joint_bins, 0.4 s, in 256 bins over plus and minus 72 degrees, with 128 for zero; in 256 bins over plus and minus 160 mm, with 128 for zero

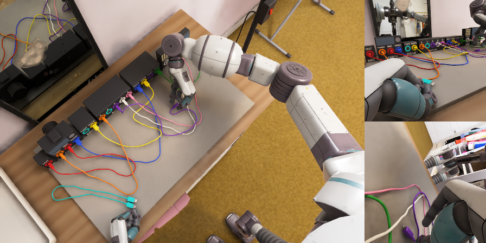R joints 80 37 -60 72 110 -109 -154, 692 -195 57, -1 56 -83, -100 2 3, 9, tips 22 37 153, 23 79 155, 9 55 82. L joints 2 14 19 126 64 -64 -14, 484 238 -6, 15 -55 -82, -94 18 -29, 0, tips 46 -80 126, 29 -56 79, 7 -50 80. Torso joints 479. Base. Camera 374 84 1095, 22 -22 -95, -70 -71 0

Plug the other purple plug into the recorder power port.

120 137 137 142 133 147 148 20 128 129 128 128 127 128 128 126 133 128 128 128 128 128 128 128 0 128 127 127 128 128 128 128 128 128 128 128 128 128
